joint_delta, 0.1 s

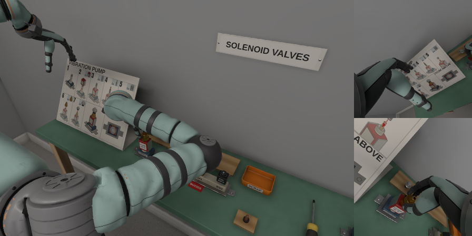R joints 78 41 -63 120 91 -127 138, 467 -56 105, 0 0 -100, 99 -12 0, 23, tips 15 22 104, 21 56 106, 5 58 106. L joints 150 78 -91 128 141 -109 124, 360 155 369, 0 0 -100, -98 -19 0, 81, tips 13 10 103, 18 -89 104, 3 -90 105. Torso joints 233. Base. Camera 0 -476 617, 70 41 -58, 52 -86 1

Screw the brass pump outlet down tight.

R406533597521402679122508t499497500i499506499m500504499 L500501500500500500499500 B500500500
